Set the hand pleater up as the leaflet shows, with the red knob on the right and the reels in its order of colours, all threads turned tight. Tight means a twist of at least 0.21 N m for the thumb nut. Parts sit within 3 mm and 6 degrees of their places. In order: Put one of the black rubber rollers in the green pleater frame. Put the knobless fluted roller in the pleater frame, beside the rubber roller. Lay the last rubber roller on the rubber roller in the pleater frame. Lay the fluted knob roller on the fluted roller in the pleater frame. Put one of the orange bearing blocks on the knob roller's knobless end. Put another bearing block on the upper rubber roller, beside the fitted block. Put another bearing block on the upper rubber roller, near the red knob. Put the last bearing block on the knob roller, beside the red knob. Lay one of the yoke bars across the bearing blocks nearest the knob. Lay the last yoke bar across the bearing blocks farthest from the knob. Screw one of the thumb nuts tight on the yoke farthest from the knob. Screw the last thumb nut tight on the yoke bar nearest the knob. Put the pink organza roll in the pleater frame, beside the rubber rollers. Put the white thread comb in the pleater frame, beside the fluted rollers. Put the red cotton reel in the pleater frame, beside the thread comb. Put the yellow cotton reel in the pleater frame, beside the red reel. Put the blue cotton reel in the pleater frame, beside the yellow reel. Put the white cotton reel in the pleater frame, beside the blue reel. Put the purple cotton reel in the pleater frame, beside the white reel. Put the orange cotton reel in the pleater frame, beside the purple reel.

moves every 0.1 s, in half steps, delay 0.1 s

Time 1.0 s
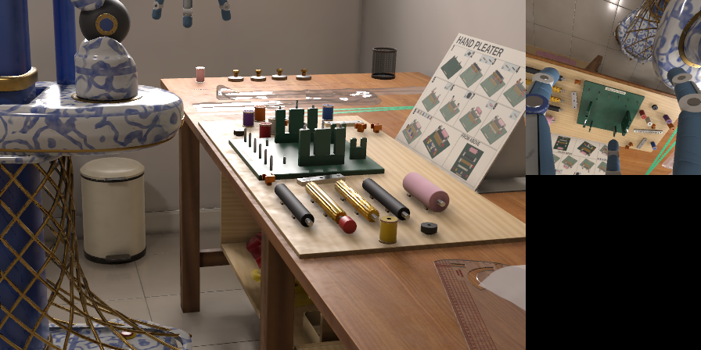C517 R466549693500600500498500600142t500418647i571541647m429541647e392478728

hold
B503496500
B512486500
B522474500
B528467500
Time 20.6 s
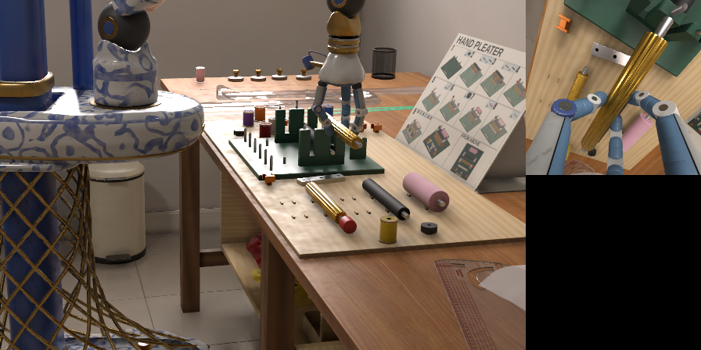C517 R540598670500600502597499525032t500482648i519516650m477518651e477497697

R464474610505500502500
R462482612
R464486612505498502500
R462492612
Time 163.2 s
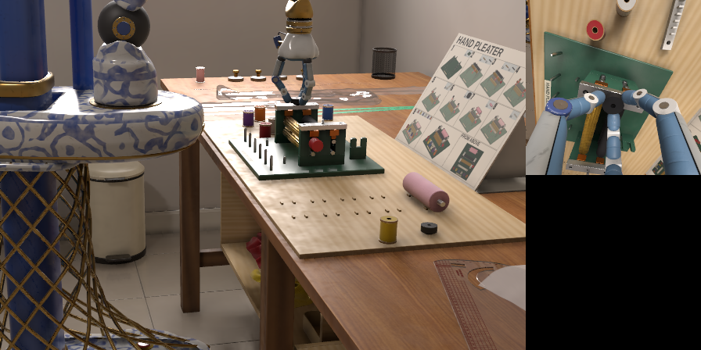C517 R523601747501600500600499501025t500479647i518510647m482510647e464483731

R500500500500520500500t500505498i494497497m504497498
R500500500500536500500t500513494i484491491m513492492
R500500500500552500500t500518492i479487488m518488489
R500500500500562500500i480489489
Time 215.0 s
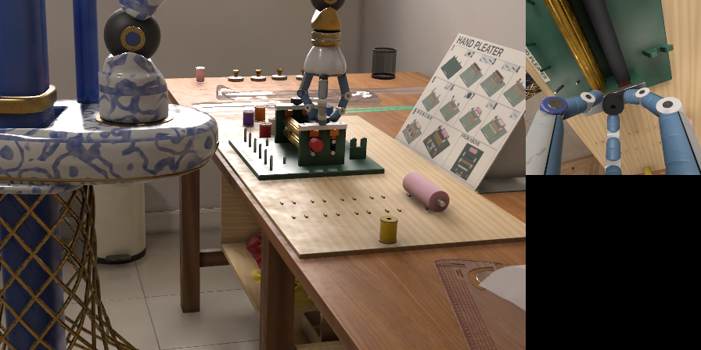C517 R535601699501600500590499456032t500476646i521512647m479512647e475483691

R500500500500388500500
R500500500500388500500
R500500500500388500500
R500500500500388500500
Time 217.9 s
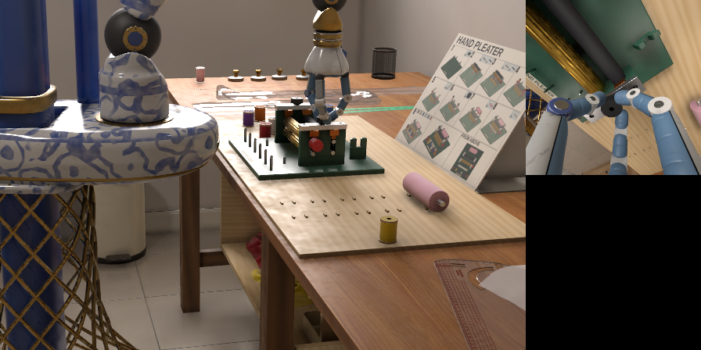C517 R536601700501600500542500409019t500482646i514501644m494519645e475484696

R489496498501618502500t500515493i484499492m509479490
R487496500501618502500i488492492m506480492
R488496502501618502500i486493491m503480493
R488496502499616503500t500516493i483498492m504479493
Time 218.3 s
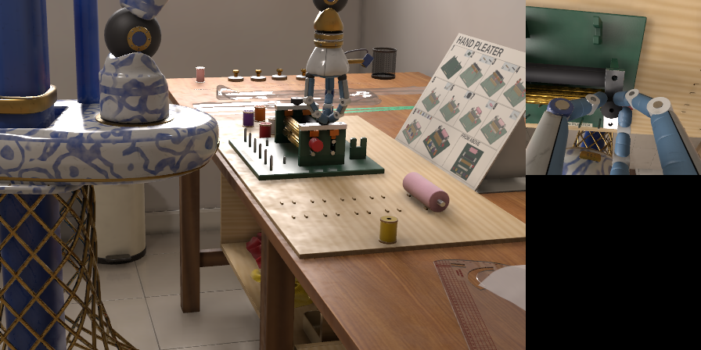C517 R537601699501600501461501408015t500484646i512498643m502518641e475484700

R489496504499616503500t500516493
R491498503498608501500m496484499
R489496504500570500500
R487496506500528500500t500516492i484504494m495484500
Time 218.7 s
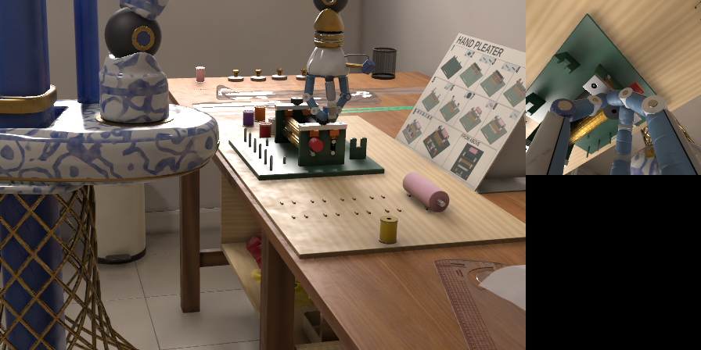C517 R537602698501600500410501456013t500486646i510493641m511512636e474485704

hold
hold
R495492504t500512494i490499495m498493500
R500488500t500504498i496501498m499497500
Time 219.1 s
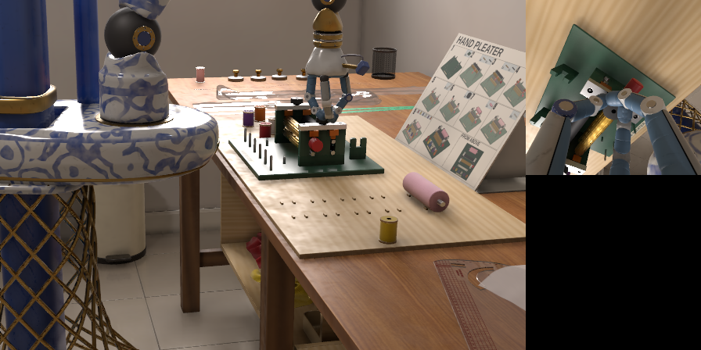C517 R536601698502600500405502468012t500486646i510492641m512510636e474485704

R500480500499498503500t500499500i501500500m499501500
R498476501499496503500t500497500i503503501m496503501
R498482501500488500500t500491500i509509503m482505506
R497492503500478500500t500486500i515512504m473506508
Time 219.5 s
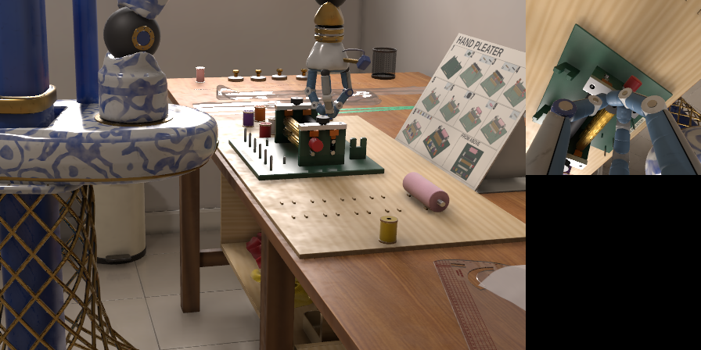C517 R536597698501600500406501466012t500484646i512494641m508511637e472484704

R497498503500468500500t500487501i512517504m473506508
R495498504501460502500t500493501i508514503m480502505
R494498502500458500500m488500503
R496498501500462500500i502505501
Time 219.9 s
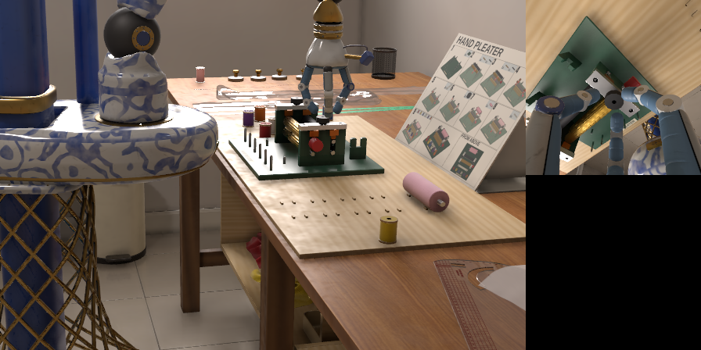C517 R536597699500600500415500448036t500471646i523510646m481515645e472484703

R497500503500472500500
R499500503500482500500m498500500
hold
hold
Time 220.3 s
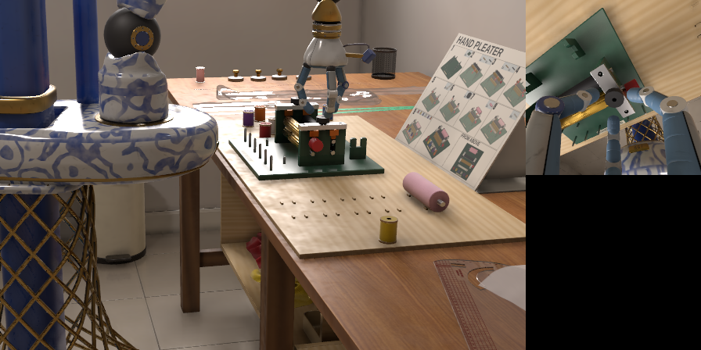C517 R535597699501600500428500431042t500471647i525514647m475515647e471483701

R499508498
R497516499
R498520501500498500500
R500518500
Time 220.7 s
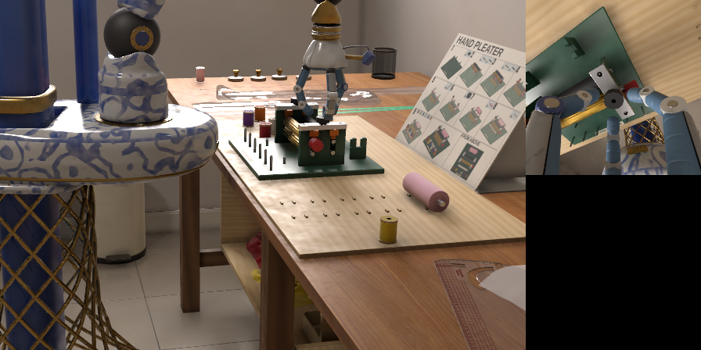C517 R535598699501600500428500431042t500471647i525515647m475515647e472484702

R500512500500500500500
hold
hold
hold
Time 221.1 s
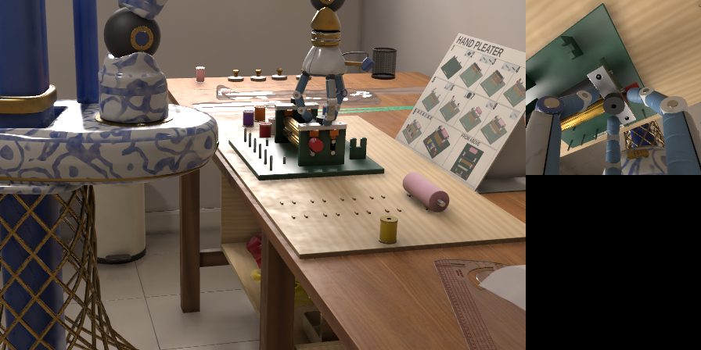C517 R535601699500600500428500430042t500471647i525515647m474515647e474484702

Rt500505500i496498500m504498500
hold
Rt500505500i496498500m504498500
Rt500505500i496497500m504497500
Rt500505500i496497500m504497500
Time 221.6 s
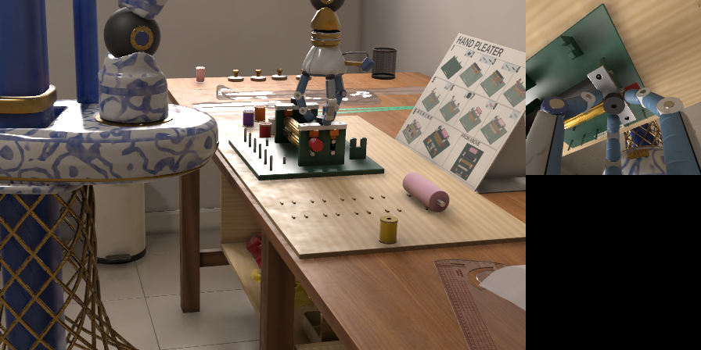C517 R535601699501600500428500430033t500476647i521513647m478513647e474484702

Rt500505500i496497500m504497500
Rt500505500i495498500m505498500
Rt500501500i500500499m505498500
Rt500505498i495497498m505498498
Rt500513494i484491492m514492492
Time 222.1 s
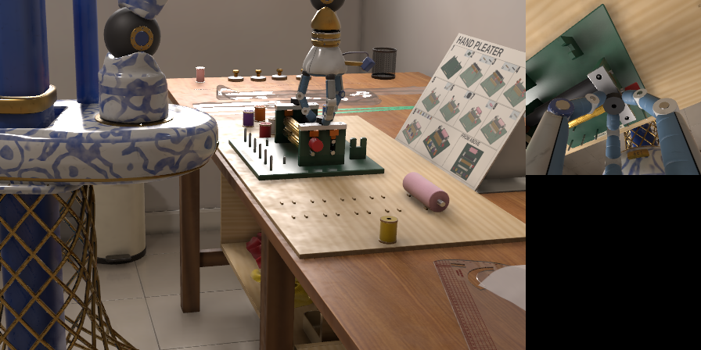C517 R535601699501600500428500430025t500480647i519511647m483510647e474484702

Rt500517491i479488488m519489488
Rt500516492m518489489
Ri481488489
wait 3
R500498500500502500500
R500498500500508500500
R500498500500518500500
R500498500500528500500
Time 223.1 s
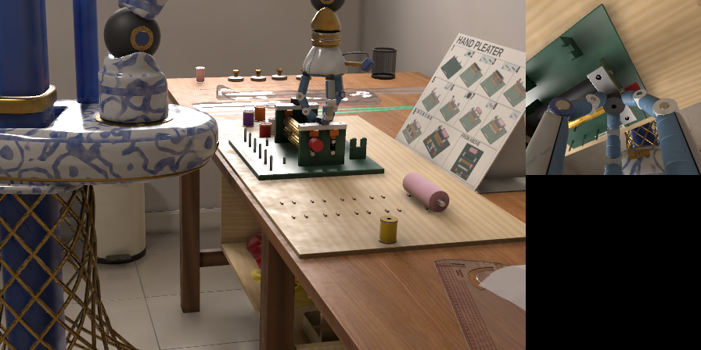C517 R535601699501600500427500432022t500482646i517510646m484510646e474484702

R500498500500534500500
R501498497500534500500t500516492i479488488m517486489
R501498497500530500500t500518491i476488487m518483487
R501498497500522500500t500520489i473489484m519481485
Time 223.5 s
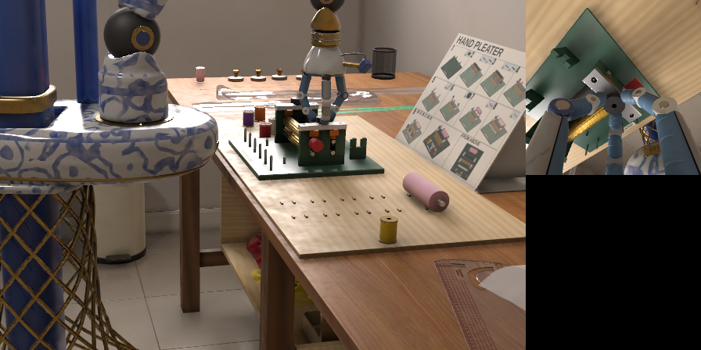C517 R535601700500600500414500449022t500482646i519508646m486512646e474485704

R501498497500514500500t500521488i471489483m520479484
Ri470490483m519479484
Rm519478484
hold
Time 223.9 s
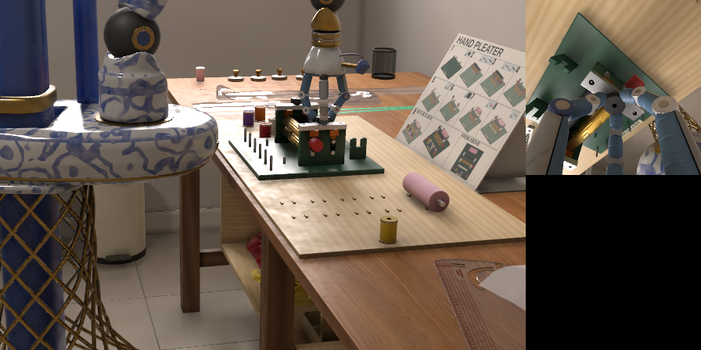C517 R535601700500600500409500458021t500482646i520507646m487512646e474485705

Ri469491483m518477484
R501498497500504500500
R501498497500506500500t501521489i469492483m518476484
R501498497500512500500
R501498496500518500500
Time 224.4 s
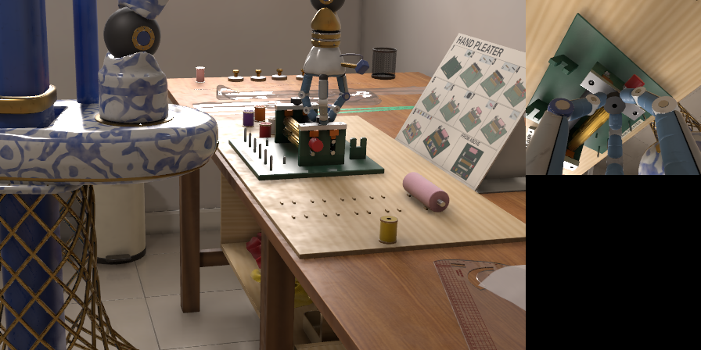C517 R535601700500600500408500460021t500483646i520507646m485509646e474485705

R499498496500518500500t501520489i468493483m520484485
R499498496500516500500
hold
R499498496500506500500t501520489i468494482m521485485
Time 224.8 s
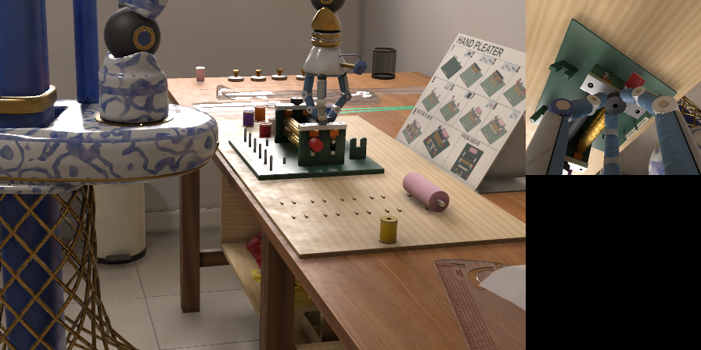C517 R535601700501600500405501470020t500483646i520507646m484506645e473485705

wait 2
Rt501510495i484494493m511492493
Rt500499500i499500500m500499500
Ri500501500m499500500
Rt500499500i500502500m498500500
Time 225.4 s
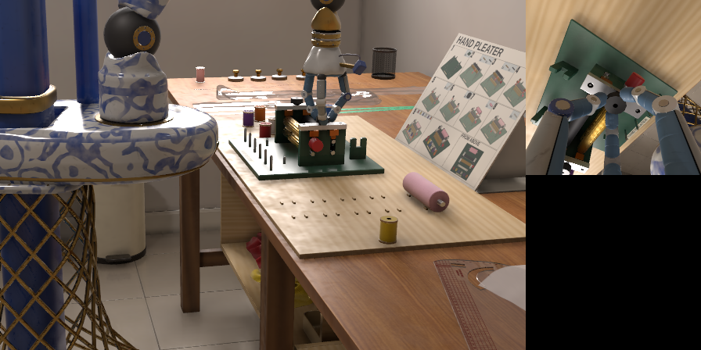C517 R535601700501600500404501471022t500482646i521506647m484507646e473485705

Rt500499500i501502500m499500500
Rt500499499i502502499m499501499
Rt500491499i506506500m493506500
Rt500484499i510509500m486511500
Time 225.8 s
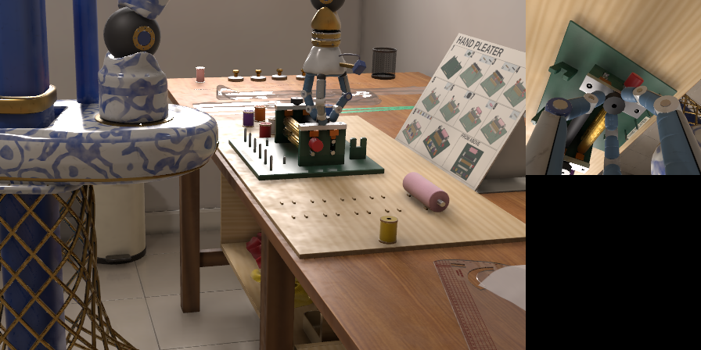C517 R535601699501600500404501472027t500479647i522508647m481508646e473485705

Rt500480500i513511500m483512500
Rt500482500i515511500m484511500
Rt500487500i512509500m487508500
hold
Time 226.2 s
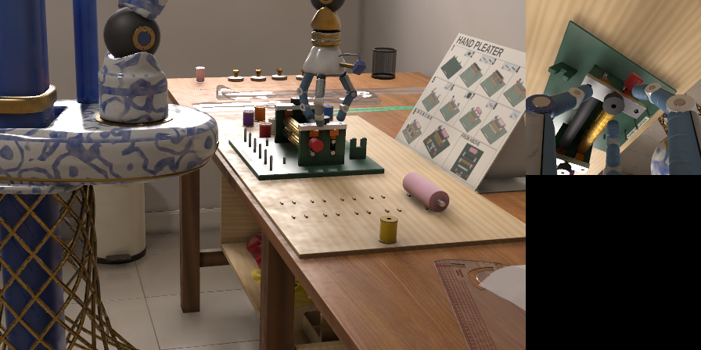C517 R535601699501600500404501472064t500459646i535519647m466519646e473485705

hold
Rt500499501i501501500
hold
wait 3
R500492500
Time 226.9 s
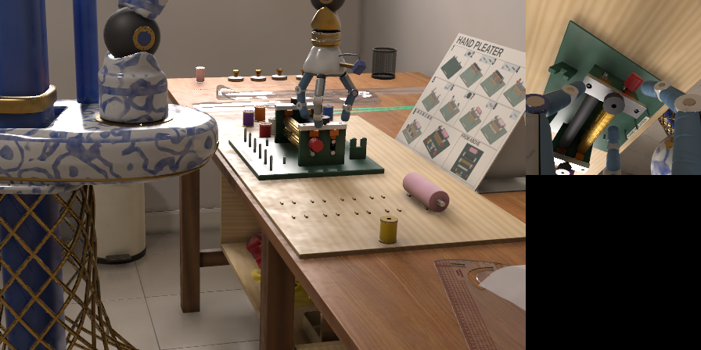C517 R535601699501600500404501472081t500452647i542524647m458524646e473485705

R499478498
R510466486
R529460467
R547468446
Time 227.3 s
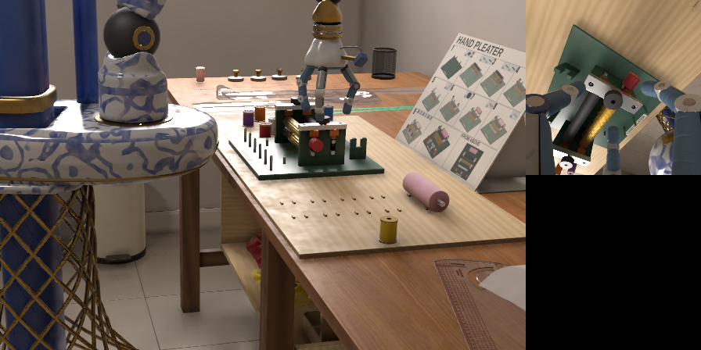C517 R537595696501600500404501472081t500452647i542524647m458524646e472484704

R560484429500502500500
R568500420
R569510417500502500500
R567516418
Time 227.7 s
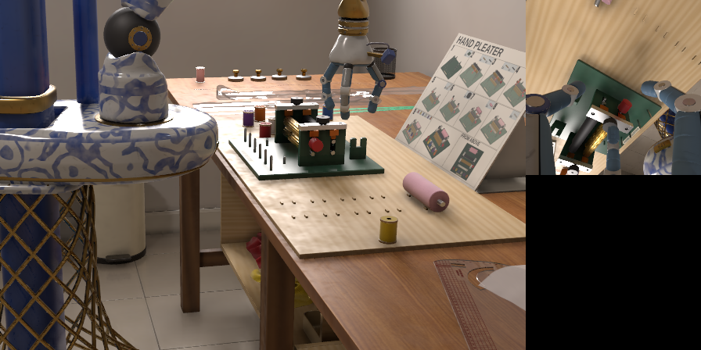C517 R549593683500600500404500473081t500452647i542524647m458524646e480487701

R568520420499502498500
R568524420
R568528420499502498500
R566534420
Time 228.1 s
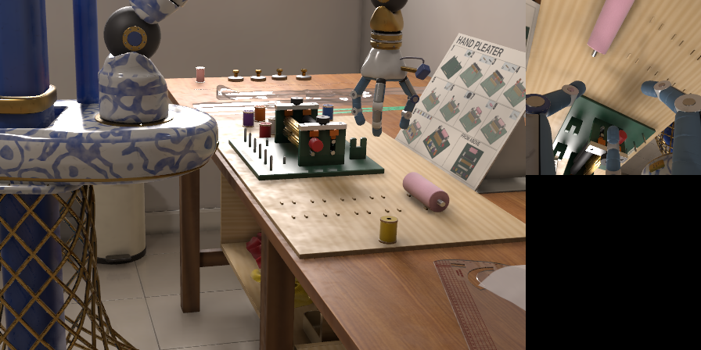C517 R563598666500600500404500474081t500452647i542524647m458524646e494497695

R565538423
R560542429
R553546438499502496500
R539546453
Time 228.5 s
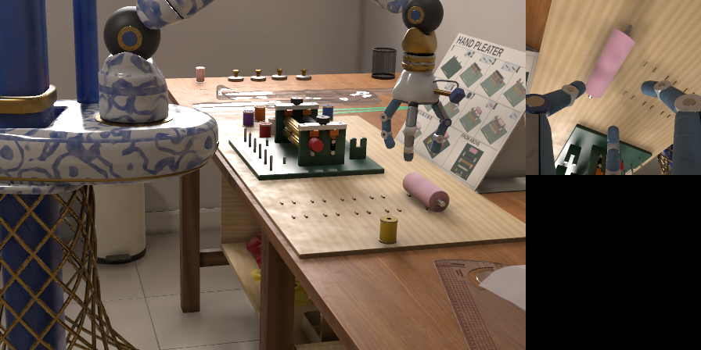C517 R577607649499600500403500474081t500452647i542524647m458524646e509515683

R524538473499502498500
R511526490
hold
R500502500
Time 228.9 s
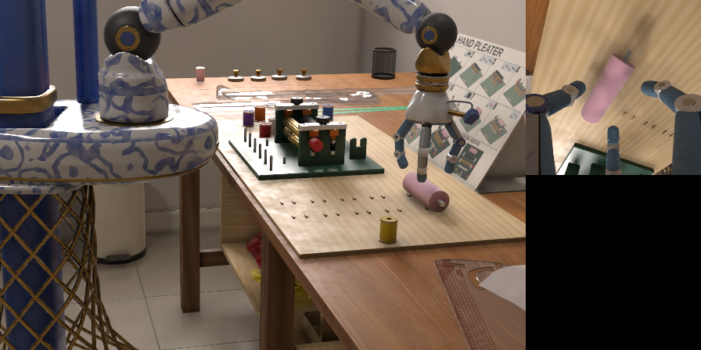C517 R580613645500600500403500475081t500452647i542524647m458524646e512521680

hold
hold
R499512504
R497526510
R496538514
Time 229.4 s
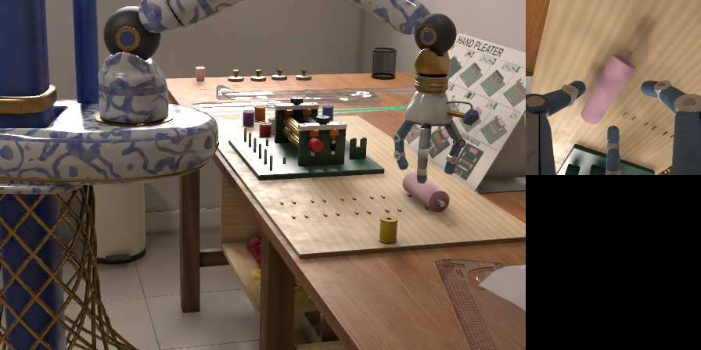C517 R580614645500600500403500475081t500452647i542524647m458524646e512521680

R498542513
R499540509
R499532503499500498500
R498518501
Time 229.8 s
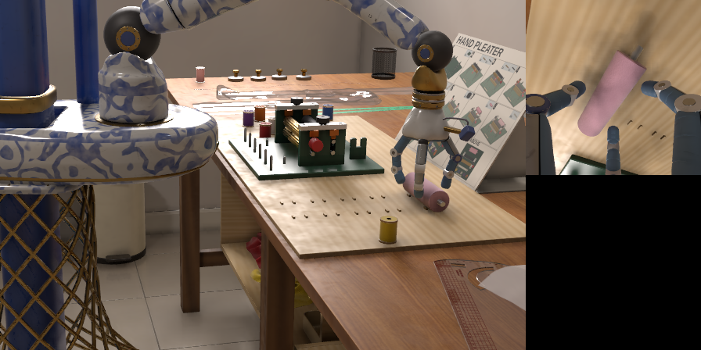C517 R580622648500600500403500475081t500452647i542524647m458524646e514524681

hold
hold
R500500500
Rt500510500i492495500m507496501
Rt500507502
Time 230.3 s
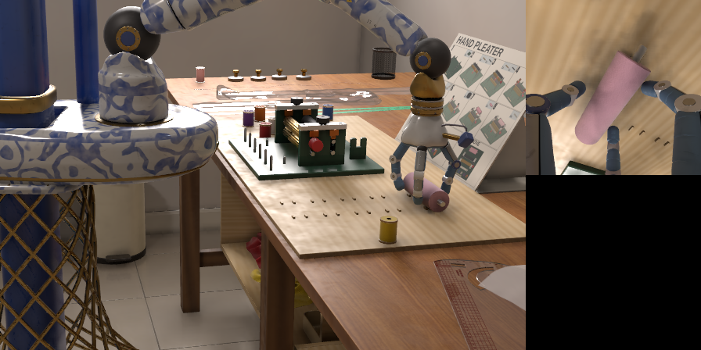C517 R579624648501600500403501475078t500454647i541523647m459524646e514525681

Rt500507502i492496500m507496500
Rt500507502i493496500m508496500
Rt500509501m507496500
Rt500511500
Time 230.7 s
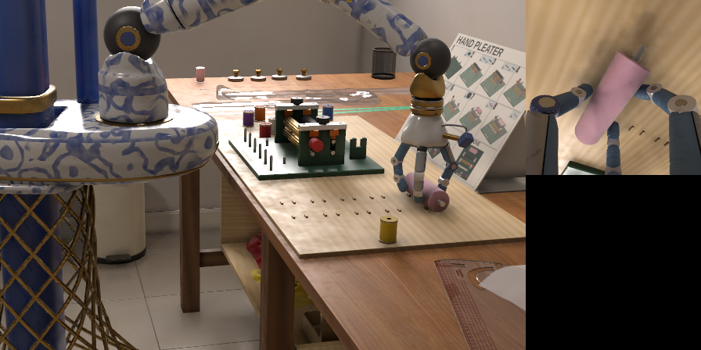C517 R579624648501600500403501475060t500463649i533519647m467519647e514525681

Rt500512499i495497500m505497500
Rt500512498i493495499m507495499
Ri492493499m508492498
Ri492491497m508491497
